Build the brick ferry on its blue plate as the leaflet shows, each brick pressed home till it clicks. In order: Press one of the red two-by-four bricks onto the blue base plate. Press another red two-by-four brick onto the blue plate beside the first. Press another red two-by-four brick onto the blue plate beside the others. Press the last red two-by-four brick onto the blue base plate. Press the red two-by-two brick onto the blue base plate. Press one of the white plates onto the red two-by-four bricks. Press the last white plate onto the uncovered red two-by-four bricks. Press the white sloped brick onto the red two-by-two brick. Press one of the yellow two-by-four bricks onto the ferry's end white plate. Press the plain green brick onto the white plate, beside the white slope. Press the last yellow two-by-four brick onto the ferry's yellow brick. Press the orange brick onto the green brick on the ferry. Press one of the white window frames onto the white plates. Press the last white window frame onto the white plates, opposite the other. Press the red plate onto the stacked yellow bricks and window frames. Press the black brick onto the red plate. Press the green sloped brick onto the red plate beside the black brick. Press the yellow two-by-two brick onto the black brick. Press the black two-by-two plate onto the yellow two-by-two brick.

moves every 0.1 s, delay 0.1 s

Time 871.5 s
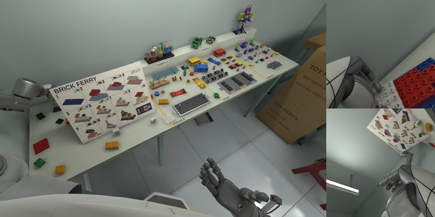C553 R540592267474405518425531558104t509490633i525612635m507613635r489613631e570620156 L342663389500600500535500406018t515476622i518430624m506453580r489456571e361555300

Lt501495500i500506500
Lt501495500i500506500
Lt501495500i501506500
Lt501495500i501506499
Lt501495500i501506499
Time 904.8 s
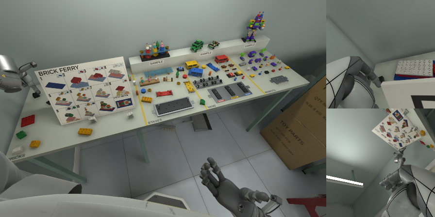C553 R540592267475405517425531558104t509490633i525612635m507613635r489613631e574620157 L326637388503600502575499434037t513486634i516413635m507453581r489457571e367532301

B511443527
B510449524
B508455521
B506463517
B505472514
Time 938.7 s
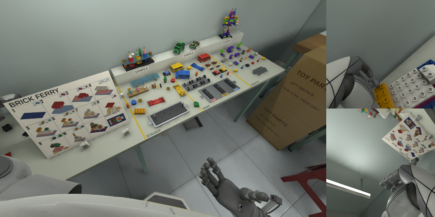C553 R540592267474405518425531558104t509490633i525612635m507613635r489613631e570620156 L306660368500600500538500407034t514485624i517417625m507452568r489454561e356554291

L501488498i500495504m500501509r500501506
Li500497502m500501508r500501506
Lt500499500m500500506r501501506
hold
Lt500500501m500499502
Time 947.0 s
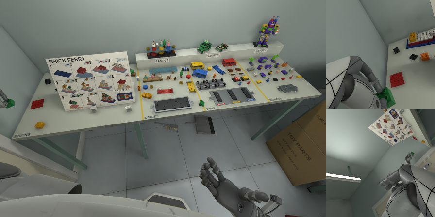C553 R540592267475405517425531559104t509490633i525612635m507613635r489613631e570620156 L316628355506600504558500419006t517464622i518433624m507452569r489454562e351524267

Li500502499m500501502r500501502
Lm500501503r501502503
Lm500501503
B503506495
B507516487
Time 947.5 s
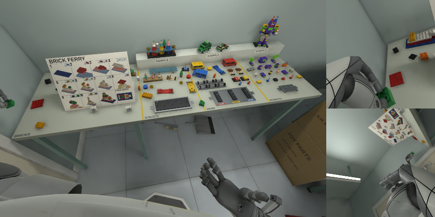C553 R540592267475405517425531558104t509490633i525612635m507613635r489613631e569620156 L316629355507600504558500418005t517464622i518433623m507453572r489455564e351524268

B512527478
B517536471
B522544464
B525550459
B527554455
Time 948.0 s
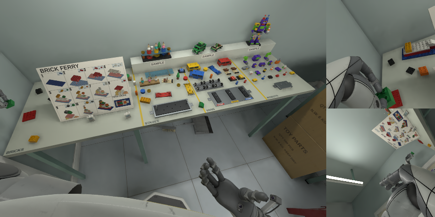C553 R540592267474405517425531559104t509490633i525612635m507613635r489613631e566620157 L316629355507600504558500418005t517464622i518433623m507453573r490455564e350524272

B528555454
B528555454
L502498500 B526552457
B524547461
B520540467
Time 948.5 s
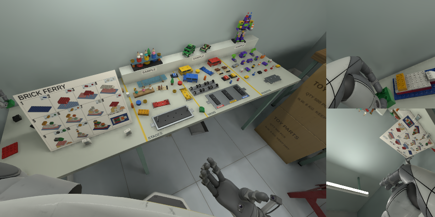C553 R541592267474405518425531558104t509490633i525612635m507613635r489613631e570620156 L316629355507600504558499418005t517464622i518433623m507453573r489455564e352524267

B515531474
B510521483
B505510491
hold
hold
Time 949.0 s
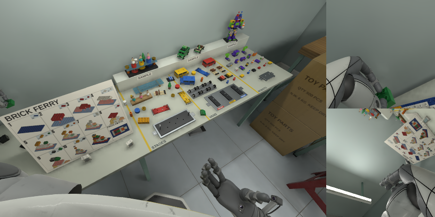C553 R541592266474405518425531558104t509490633i525612635m507613635r489613631e571620155 L317629354507600504558499418005t517464622i518433623m507453573r489455564e353523266

hold
hold
hold
hold
hold
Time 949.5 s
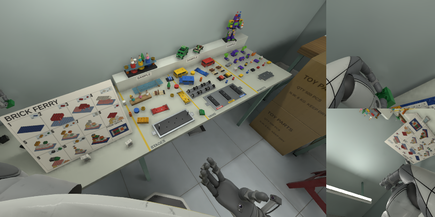C553 R540592267474405518425531558104t509490633i525612635m507613635r489613631e570620156 L316629355507600504558499418005t517464622i518433623m507453573r489455564e352524267

hold
L513491494500503500500
L525488491500507499500
L531501494500510501500
L531521500499511503500t500497499i501503499r500500501
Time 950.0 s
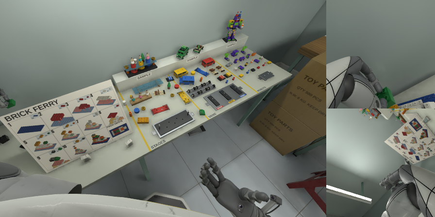C553 R540592267474405517425531558104t509490633i525612635m507613635r489613631e570620156 L321626353507600504554499416005t517464622i518433623m507453573r489455564e353520265

L523536507499509503500i501504499
L513544511499507503500t500496499i501504498m500499499r500499499e496534520
L507543510499505503500t500498499i500503499r500500499
L504537508500503502500m499500500
L503531503500502501500t500497499m500500501r500500501
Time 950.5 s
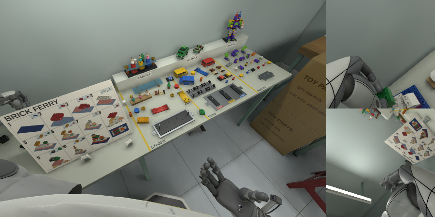C553 R540592267474405518425531558104t509490633i525612635m507613635r489613631e570620156 L331645356501600501540500409006t517464622i519433623m507452572r489455564e351533272

L502523500t500496499i501504499
L501511500t500496499i501504498m500500499r499500500
L501503500t500495499r500500499
Lt500497499i500503499m500500499
Lm500500501
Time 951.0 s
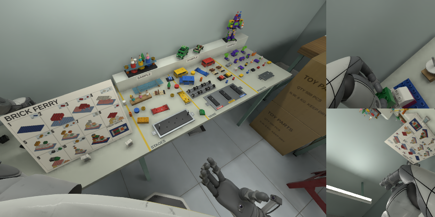C553 R540592267474405518425531558104t509490633i525612635m507613635r489613631e570620156 L331656358500600501539501408005t517464623i519434623m507452572r489455564e350544274

Lt500497499r500500501
Lt500497499
L501498500
hold
L501498500
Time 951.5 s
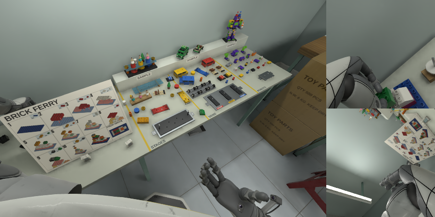C553 R540592267474405517425531558104t509490633i525612635m507613635r489613631e570620156 L331656358500600501539501408005t517464622i518433624m507452573r489455565e350544274

hold
hold
L501503499501502501500
L500506498
L500508497
L501507499
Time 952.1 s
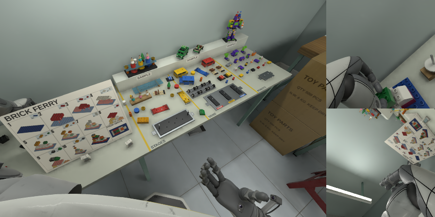C553 R540592267474405517425531558104t509490633i525612635m507613635r489613631e570620156 L331658357500600502537502407005t517464622i518433624m507452573r489455565e349547273

L502506500
L502504500
L501503499
L501503499
L500506499
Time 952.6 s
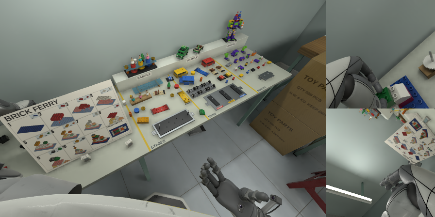C553 R540592267475405517425531558104t509490633i525612635m507613635r489613631e570620156 L331661358500600502537502407005t517464622i518433624m507452573r489455565e349550273

L500510499t500496499
L500513498i501504498
L500515498t500494499m500500499r500500499
Lt501493499i501505499m500500498r500500498
Lm500500497r500499497
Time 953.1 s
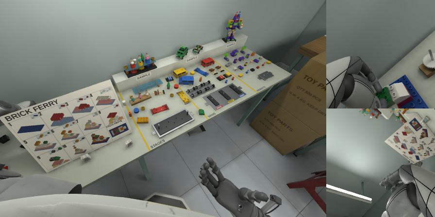C553 R540592267475405517425531559104t509490633i525612635m507613635r489613631e568620157 L330662359499600503538503407006t517465621i519433622m507452572r489455564e348553274

L500514499
Lm500499498r500499498
L500513499t500495500i500504500
L501505499t500498500i500502500m500500501r500500501
L501497499t500501500i500499500
L500496499
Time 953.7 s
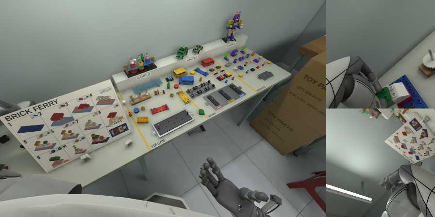C553 R540592267475405517425531559104t509490633i525612635m507613635r489613631e569620157 L330662358499600502537502407006t517465621i518433622m507452569r489454561e348552273

Lt500502500
Lt500502500i500498500
L502494499t499504500i499496500m500501502r500501502
L502486499t499508501i499492501m500501505r500502505
L504476501500501500500t499509501i499491501m500500506r500502506
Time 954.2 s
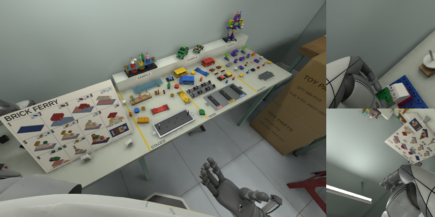C553 R540592267475405517425531558104t509490633i525612635m507613635r489613631e570620156 L331661358500600502537502407010t517468621i518431622m507452571r489454563e349549273

L512465506500502500500i499493501m500500506r500501505
L520459511501503500500m500500505r500501504
L527458514501503500500
L532461516501503500500i500500501r500500502
L536463517501503501500m500500501
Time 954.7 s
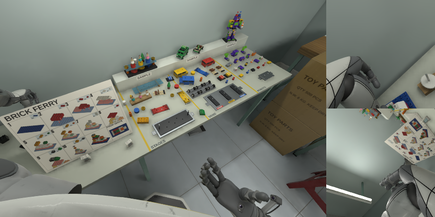C553 R540592267475405517425531558104t509490633i525612635m507613635r489613631e570620156 L340641363500600503533503406023t515476622i517422623m507453579r489457571e352530274

L538466516501503501500t500501500
L539468516501503501500
L541469517501503501500
L543470517500504501500
L544472516500504501500
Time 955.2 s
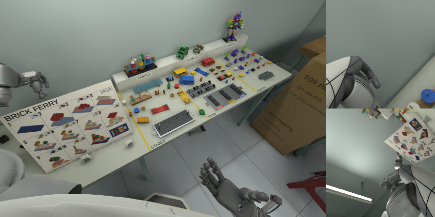C553 R540592267475405517425531558104t509490633i525612635m507613635r489613631e570620156 L359625372498600505529505404024t515477622i517422624m507453580r489456571e353525273

L545474515501504500500
L546475514501503500500
L547477513501503501500
L548479511501503501500
L549481510501503500500
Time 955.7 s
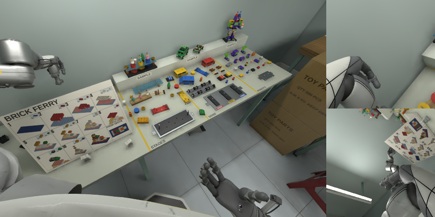C553 R540592267475405518425531558104t509490633i525612635m507613635r489613631e570620156 L386610381497600506521507403024t515477622i517422624m507453580r489456571e355525281

L550484508501504500500
L551487506500504500500
L552489504500503500500
L553493501500503500500
L554497499500503500500
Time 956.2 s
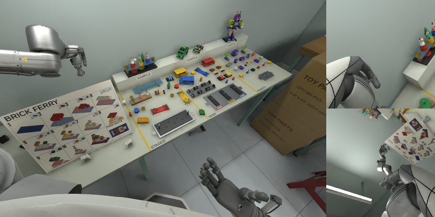C553 R540592267475405518425531558104t509490633i525612635m507613635r489613631e569620156 L414603385498600507515507401024t515477622i517422624m507453580r489456571e361528295

L553502496500503500500
L552507492
L549512489499502499500
L548517486
L544523482499502500500
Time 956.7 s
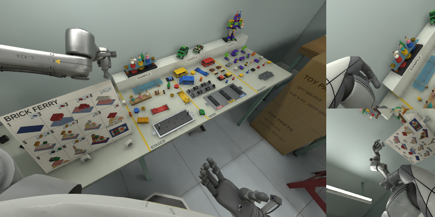C553 R540592267475405518425531558104t509490633i525612635m507613635r489613631e569620156 L439606382498600506511507401024t515477622i517422624m507453580r489456571e368534309

L540527479498502500500
L535532478
L531535477498501499500e520527520
L527539476e519530516
L523541476498500500500e518534513
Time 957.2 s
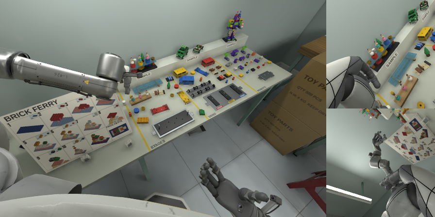C553 R540592267475405518425531558104t509490633i525612635m507613635r489613631e569620156 L460623371499600504509504400024t515477622i517422624m507453580r489456571e379548322

L518544478e515535509
L514545480499501499500e514534505
L510545483499501499500e512532502
L507542486
L504536491
